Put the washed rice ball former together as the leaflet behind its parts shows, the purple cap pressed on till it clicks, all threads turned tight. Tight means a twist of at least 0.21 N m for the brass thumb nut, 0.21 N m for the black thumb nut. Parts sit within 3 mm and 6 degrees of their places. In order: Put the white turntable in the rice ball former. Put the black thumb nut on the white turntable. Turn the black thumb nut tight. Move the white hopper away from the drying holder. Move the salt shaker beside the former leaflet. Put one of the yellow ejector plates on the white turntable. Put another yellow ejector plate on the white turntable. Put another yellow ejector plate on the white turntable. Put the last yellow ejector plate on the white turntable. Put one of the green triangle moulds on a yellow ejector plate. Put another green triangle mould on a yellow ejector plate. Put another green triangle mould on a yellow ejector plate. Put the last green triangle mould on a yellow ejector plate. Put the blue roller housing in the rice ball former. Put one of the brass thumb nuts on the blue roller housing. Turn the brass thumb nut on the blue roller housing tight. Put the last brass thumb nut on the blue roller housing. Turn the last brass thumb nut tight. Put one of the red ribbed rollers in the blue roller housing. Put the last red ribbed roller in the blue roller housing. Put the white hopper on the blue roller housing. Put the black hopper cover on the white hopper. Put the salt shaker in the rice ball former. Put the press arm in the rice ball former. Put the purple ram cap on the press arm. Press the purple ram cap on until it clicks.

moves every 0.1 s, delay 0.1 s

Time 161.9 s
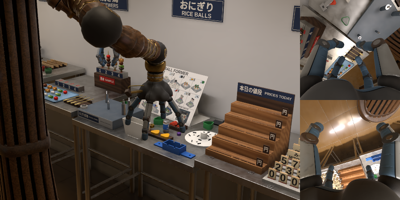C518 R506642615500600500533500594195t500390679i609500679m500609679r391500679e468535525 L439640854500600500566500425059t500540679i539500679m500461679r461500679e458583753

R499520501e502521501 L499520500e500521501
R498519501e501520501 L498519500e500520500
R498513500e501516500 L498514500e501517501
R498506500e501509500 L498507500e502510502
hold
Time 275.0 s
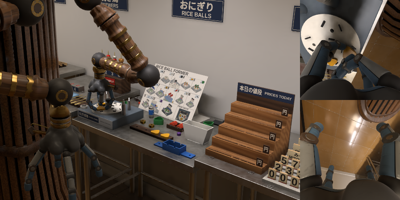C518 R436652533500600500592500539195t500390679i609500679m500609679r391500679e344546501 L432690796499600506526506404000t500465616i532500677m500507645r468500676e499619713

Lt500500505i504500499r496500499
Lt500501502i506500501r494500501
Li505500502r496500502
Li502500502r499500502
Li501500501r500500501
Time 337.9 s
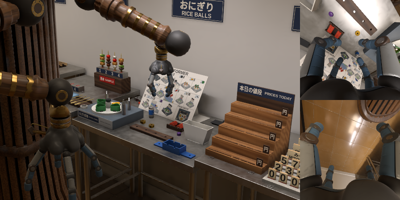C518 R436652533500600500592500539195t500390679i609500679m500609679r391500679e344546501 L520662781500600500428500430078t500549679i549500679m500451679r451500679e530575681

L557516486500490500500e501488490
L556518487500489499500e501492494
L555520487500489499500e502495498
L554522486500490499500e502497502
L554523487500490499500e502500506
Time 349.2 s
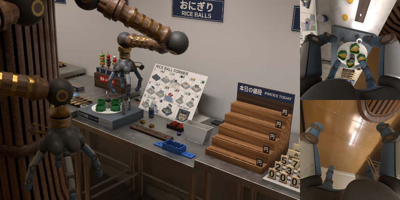C518 R436652533499600500592501539195t500390679i609500679m500609679r391500679e344546501 L467663799500600501527501404110t500565679i565500679m500435679r435500679e533580714

L536502449499503500500e502473433
L536505449498503500500e497473434
L536507449498503500500e492473436
L535511450499504500500e488472439
L535513451499504500500
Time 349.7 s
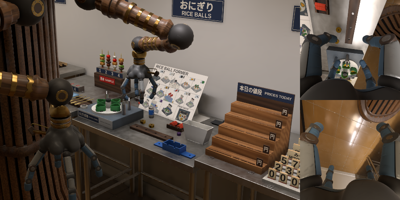C518 R436652533499600500592500539195t500390679i609500679m500609679r391500679e344546501 L489665766499600501520501402110t500565679i565500679m500435679r435500679e532566677

L535515452499503499500
L534517452499503499500
L533519452500503500500e480478461
L534521453500503500500
L534523453499503500500
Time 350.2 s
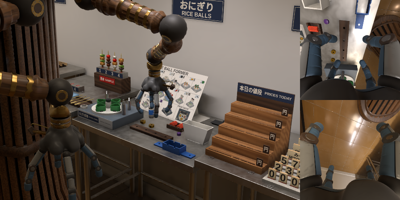C518 R436652533500600500592500539195t500390679i609500679m500609679r391500679e344546501 L509674738499600500514501401110t500565679i565500679m500435679r435500679e522553649

L533524454499504499500e471503467
L530524458500503499500e468513469
L526524463500503499500e468519474
L521522470e476517483
L516521477e480519489
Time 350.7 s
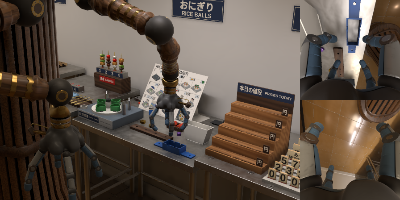C518 R436652533500600500592500539195t500390679i609500679m500609679r391500679e344546501 L527687713499600500508500400110t500565679i565500679m500435679r435500679e507555633

L510519487499501500500e480523491
L505515494e486519496
L502509498e494509499
L500505501e499503500
Le500501500
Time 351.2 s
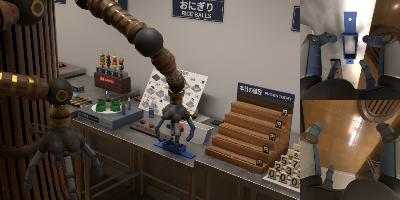C518 R436652533500600500592500539195t500390679i609500679m500609679r391500679e344546501 L532696706499600500507500400110t500565679i565500679m500435679r435500679e500564630

hold
hold
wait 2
L499500502
hold
hold
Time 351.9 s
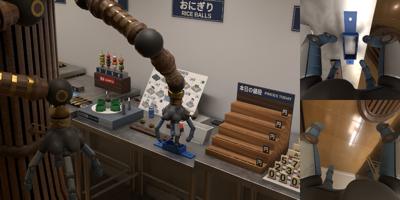C518 R436652533500600500592500539195t500390679i609500679m500609679r391500679e344546501 L532697706499600500507500400110t500565679i565500679m500435679r435500679e500564630

hold
L499506501500501499500t500495500i495500500m500505500r505500500
L499513502
L499514502t500495500m500505500r505500500
L499511501t500495500i495500500m500505500r505500500
L499508501t500495500i495500500m500505500r505500500
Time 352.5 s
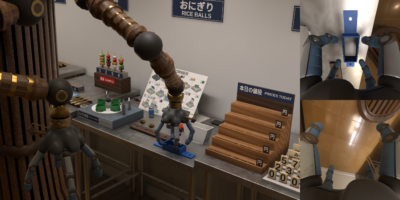C518 R436652533500600500592500539195t500390679i609500679m500609679r391500679e344546501 L532701706500600500506500400101t500560679i561500679m500439679r439500679e499568631

L499505501t500495500i495500500m500505500r505500500
L499502501t500495500i495500500m500505500r505500500
Lt500495500i495500500m500505500r505500500
Lt500495500i495500500m500505500r505500500
Lt500495500i495500500m500505500r505500500
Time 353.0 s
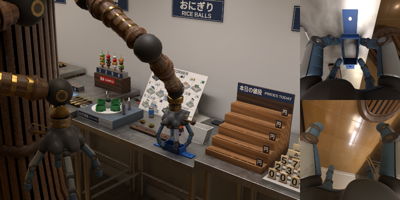C518 R436652533500600500592500539195t500390679i609500679m500609679r391500679e344546501 L531704706500600500506500400086t500552679i554500679m500446679r446500679e499570632

Lt500495500i495500500m500505500r505500500
Lt500500499i501500500m500505500r505500500
Lt500497499i496500499m500504499r504500499
Lt500493498i490501497m499509497r509500497
L500499501t500489497i484501495m499514495r514499495
L500494501i484501495m499514495r514499495
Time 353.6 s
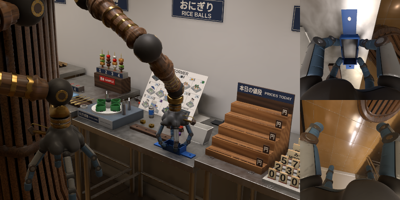C518 R436652533500600500592500539195t500390679i609500679m500609679r391500679e344546501 L532704706500600500506500400076t500548678i550499678m501451679r452501679e499570632

L499487502i486502496r513498496
L495480507
L490473514t500491497i487503496e504486497
L483468525i487504496m497512496r512497496e507488500
L477465535500500500500e508494504
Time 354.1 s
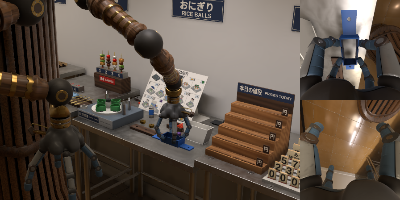C518 R436652533500600500592500539195t500390679i609500679m500609679r391500679e344546501 L529693710501600500506500400074t500547678i549498678m502453678r453502678e499565630

L473465541e511499509
L471466544
L471466546i486505496m497512497r512496497
L470467545
L469470546
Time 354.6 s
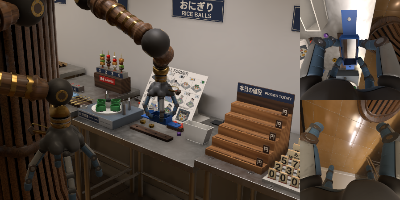C518 R436652533500600500592500539195t500390679i609500679m500609679r391500679e344546501 L515676731501600500506500400074t500547678i549499678m502453678r453501678e506565636

L469472548
L468475549e524517540
L467478550i486506496m496512496r512495496
L466483551
L466488552
